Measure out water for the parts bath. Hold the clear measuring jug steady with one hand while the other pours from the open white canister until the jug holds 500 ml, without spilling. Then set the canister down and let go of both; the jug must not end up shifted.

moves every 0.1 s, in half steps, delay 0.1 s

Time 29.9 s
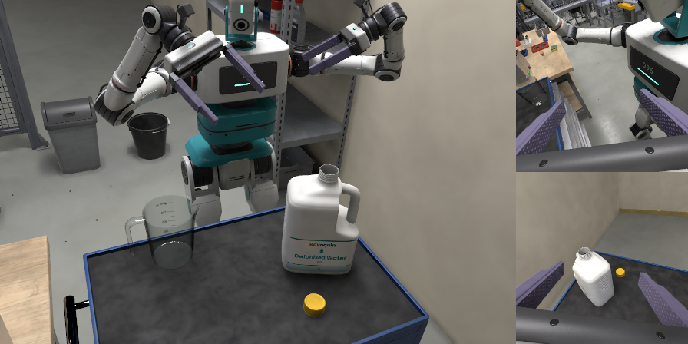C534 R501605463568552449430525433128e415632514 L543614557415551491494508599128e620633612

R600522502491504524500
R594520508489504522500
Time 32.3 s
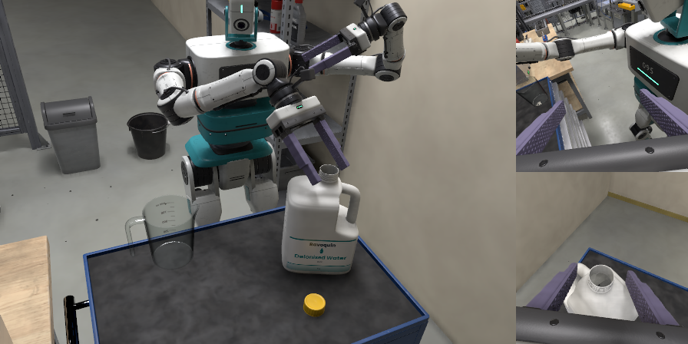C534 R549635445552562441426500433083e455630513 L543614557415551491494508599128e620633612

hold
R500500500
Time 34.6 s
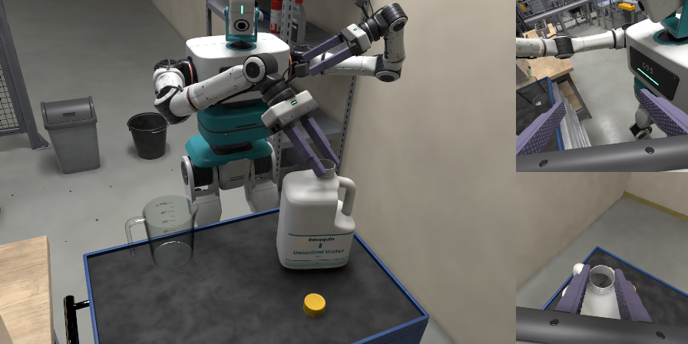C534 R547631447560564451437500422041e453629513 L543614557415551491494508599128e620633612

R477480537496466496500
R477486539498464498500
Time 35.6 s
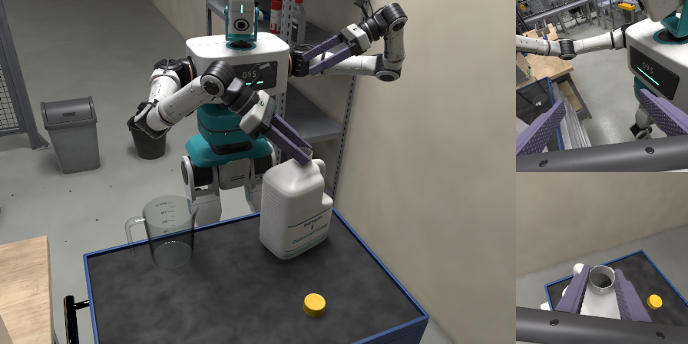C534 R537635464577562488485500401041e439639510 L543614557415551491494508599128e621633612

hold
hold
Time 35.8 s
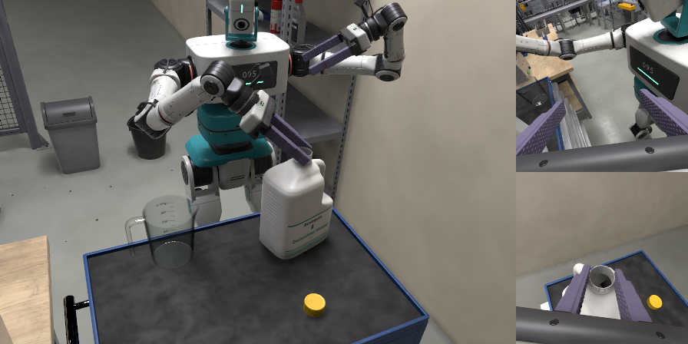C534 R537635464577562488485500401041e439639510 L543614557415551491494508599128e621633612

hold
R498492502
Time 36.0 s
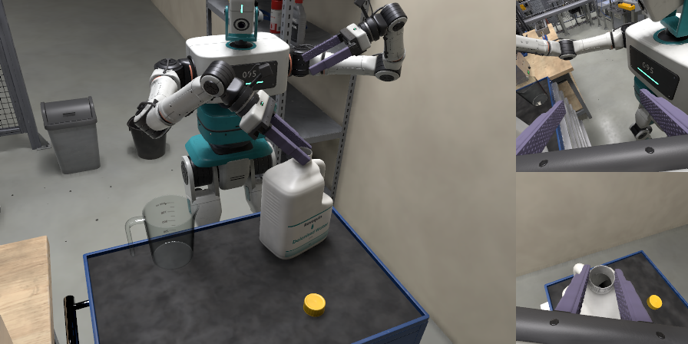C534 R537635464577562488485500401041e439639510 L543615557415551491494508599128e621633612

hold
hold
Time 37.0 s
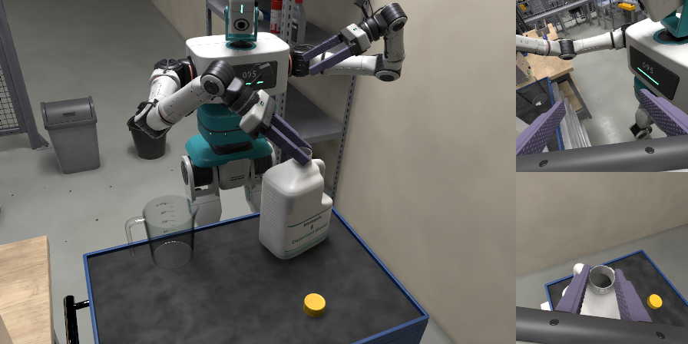C534 R537635464577563488485500401041e439638510 L543615557415551491494508599128e621633612

hold
hold
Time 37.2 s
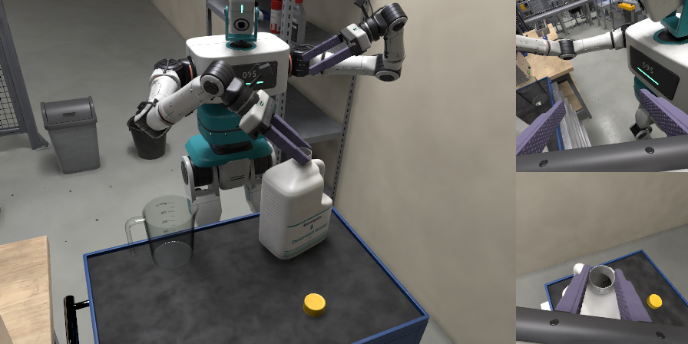C534 R537635464577563488485500401041e439638510 L543615557415551491494508599128e621633612

R500498504500500500540
R500498504500500500540
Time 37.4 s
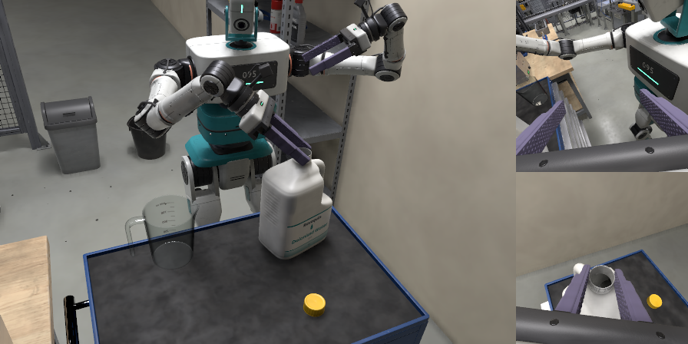C534 R537635464577563488485500401041e439638510 L543615557415551491494508599128e621633612

R500498504500500500540
R500498502500500500540
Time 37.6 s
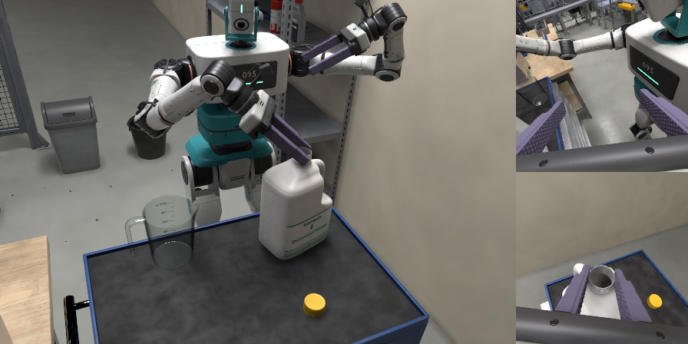C534 R537635464577563488485500401041e439638510 L543614557415551491494508599128e620633612

R498504502500500502540
R498510498502500502540
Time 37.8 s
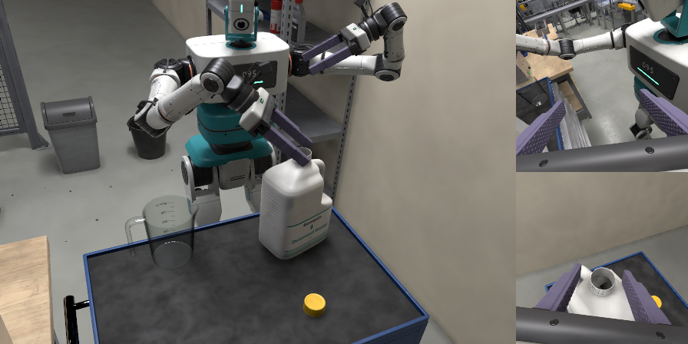C534 R537634464577562488485500401080e439638510 L543614557415551491494508599128e621633612

R498508498502500500540
R500504500500500500540
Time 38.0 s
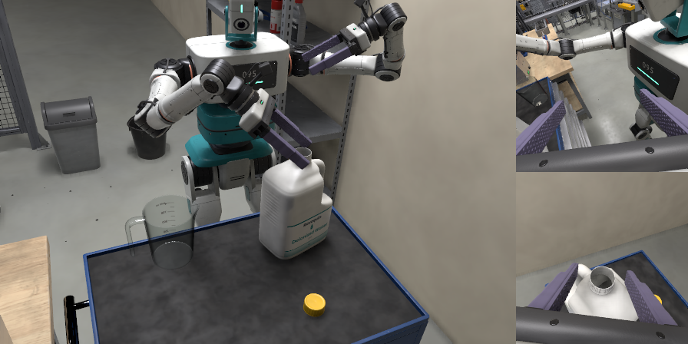C534 R537635464577562488485501401087e439638510 L543615557415551491494508599128e621633612

R500500500500500500530
hold
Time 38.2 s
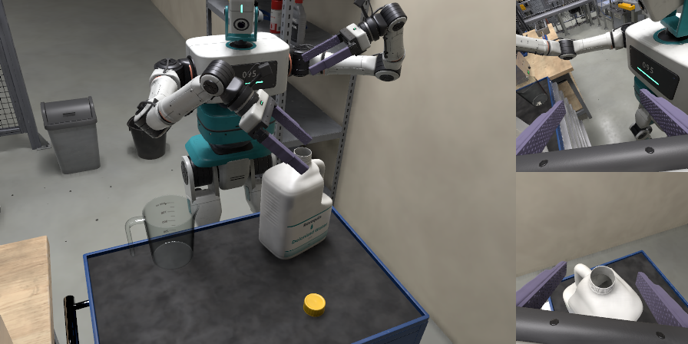C534 R537635464577562488485500401127e439638510 L543615557415551491494508599128e621633612

hold
hold
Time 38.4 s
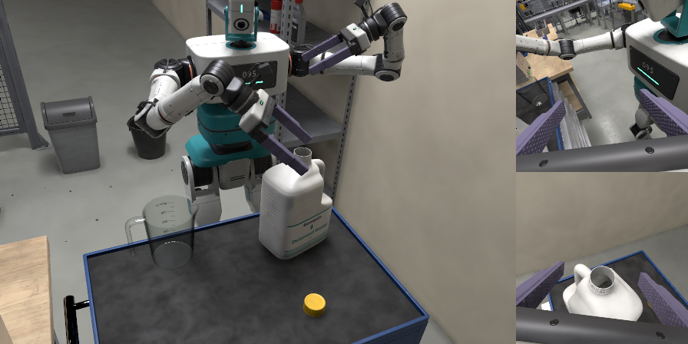C534 R537635464577562489485501401128e439638510 L543614557415551491494508599128e621633612

hold
R494500502
R486496502498500498500
R470482503
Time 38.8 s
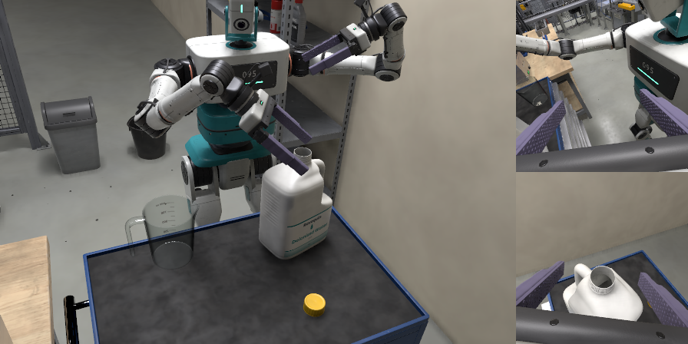C534 R537635464577562489485501401128e439638510 L543614557415551491494508599128e621633612

R450464507
R434446512 L500506492500498502500
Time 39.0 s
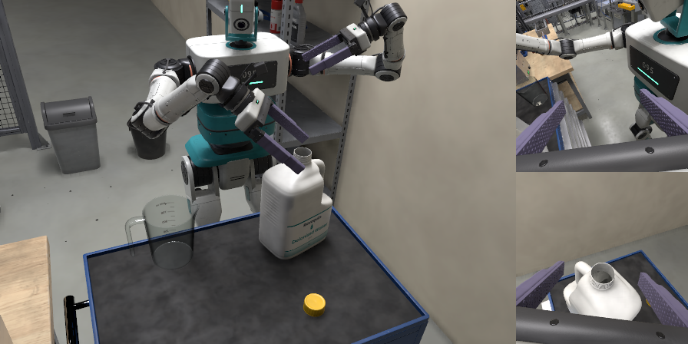C534 R534633464578562488485500401128e436639510 L543614557415551491494508599128e621633612

R424440512 L502516480500496504500
R418456506 L505534458498490508500
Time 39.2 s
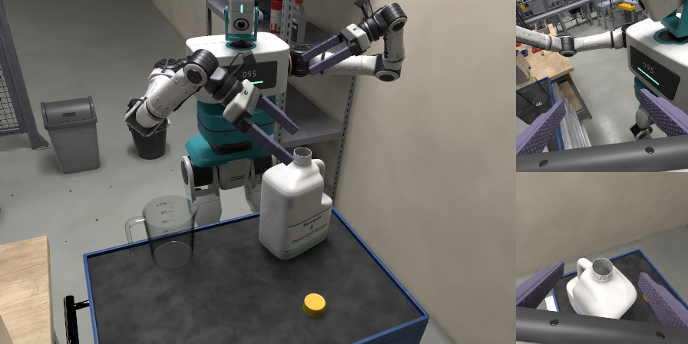C534 R527628466578561488485500401128e432637510 L543615557414551490494508599128e621634612

R414484496502498502500 L510552438498486512500
R410510486502498504500 L512562424498484514500
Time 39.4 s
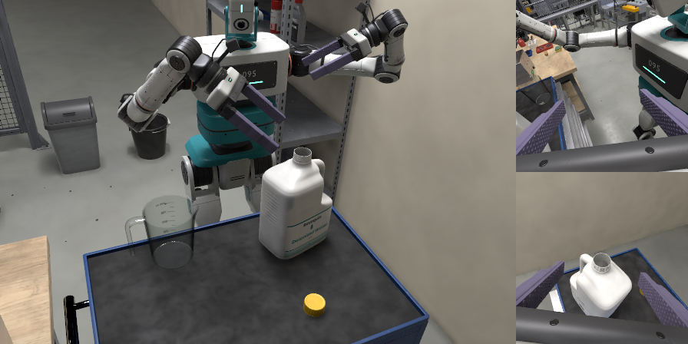C534 R518622467578561488485500401128e427635511 L544618552413548487490509599128e621636613

R408530480 L514566418498482514500
R407538478 L516568418496480516500
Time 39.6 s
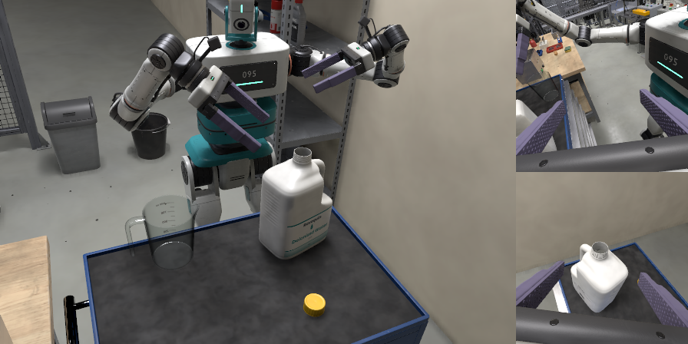C534 R508623465577562489485500401128e422635512 L545625544412544482484509598128e621641614

R405538478500498504500 L518568420496480516500
R404538480 L520570422498480514500
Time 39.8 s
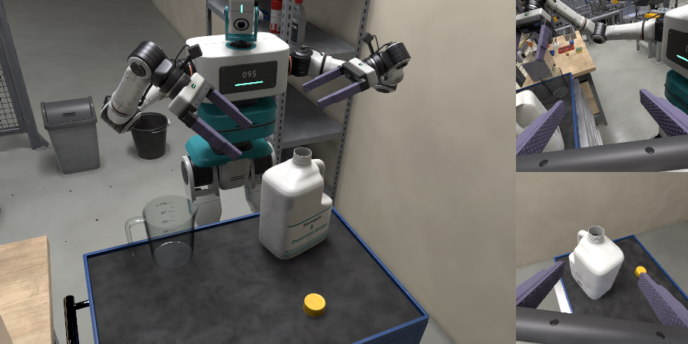C534 R498627463577562489485500401128e415638513 L546633535411538475477509597128e621647614

R405538478 L520570422498480514500
R405540476502500502500 L520568420496480516500e490542494
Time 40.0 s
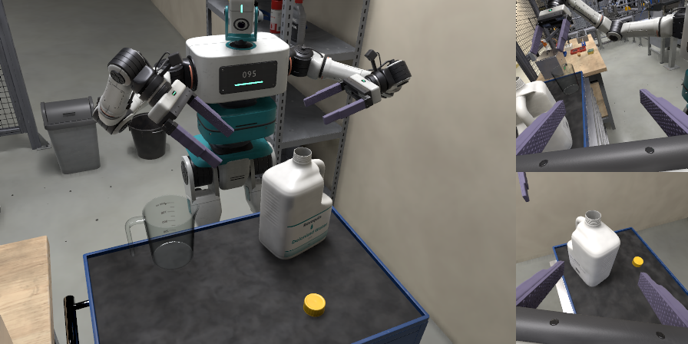C534 R485632460576564489486499401128e406641516 L549642525411532467467508594128e620654614

R405540478 L520568420496482516500e488538490
R407538478 L522570423498482516500e484540484
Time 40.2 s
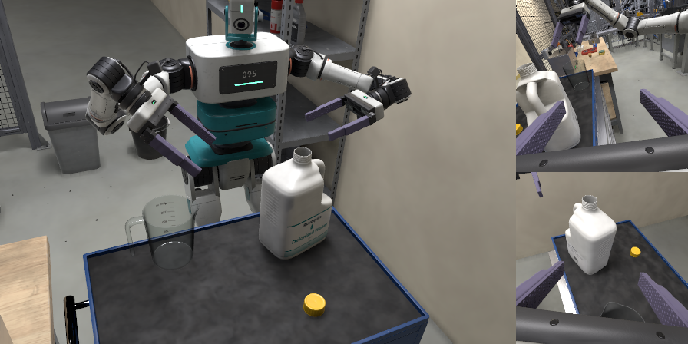C534 R474636457576564490486500401128e402642518 L551650516412525460461508592128e619658613

R405538476500500504500 L522568423498480516500e479548479
R407540478 L522568421498480514500
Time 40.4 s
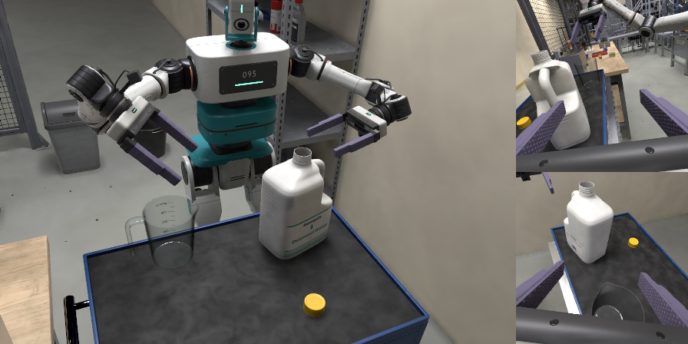C534 R464640454576564490486500401128e399643520 L554657508413520454454506589128e616664611

R409542478 L520568420498480514500
R413544476502500504500 L516564422498480514500
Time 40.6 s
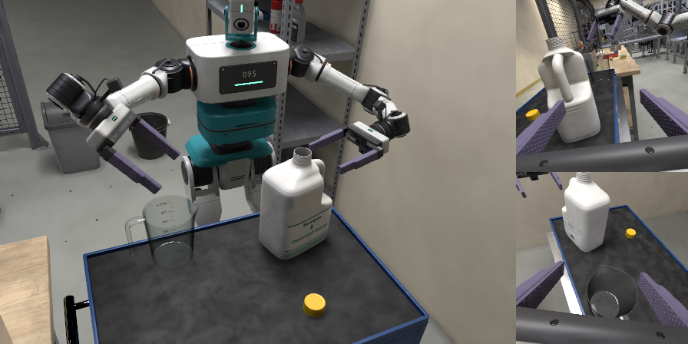C534 R454645452575565490487500401128e396643521 L556665499416514448448504585128e613669607

R421544478 L510558426498482514500
R442536483500500504500 L503544442498486510500
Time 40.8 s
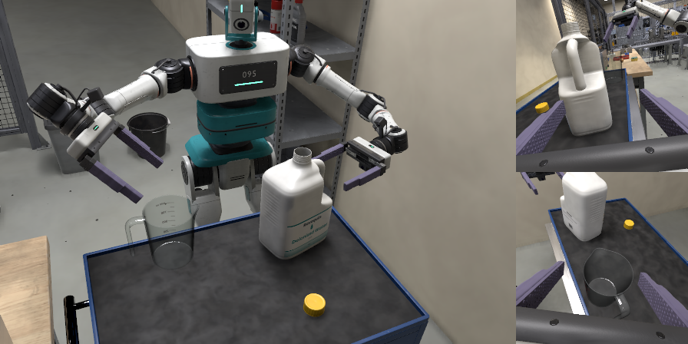C534 R446648450575565490487500401128e396642521 L557670493418511443443502582128e611672605

R464526487 L499526462498490506500
R484514494 L498510480
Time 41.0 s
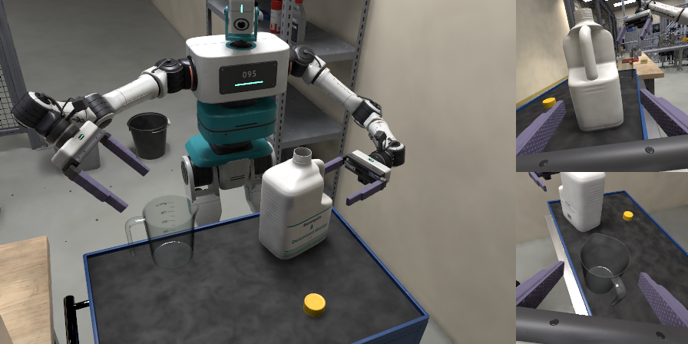C534 R439653448575566491487500401128e396641522 L558676486421507439439500579128e607675602

R494506498500500502500
hold
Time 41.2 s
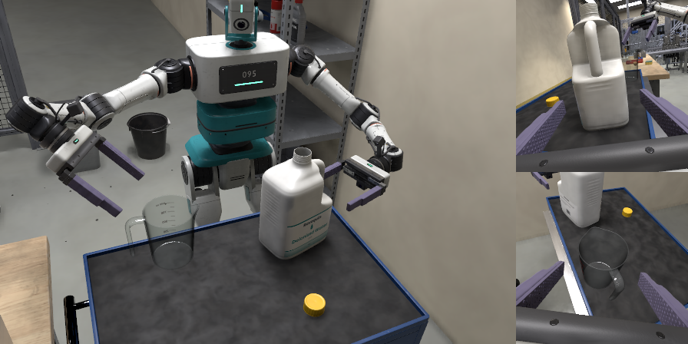C534 R437654447574566490487500401128e396641521 L558677484422505438438500578128e605677600

hold
L500500500
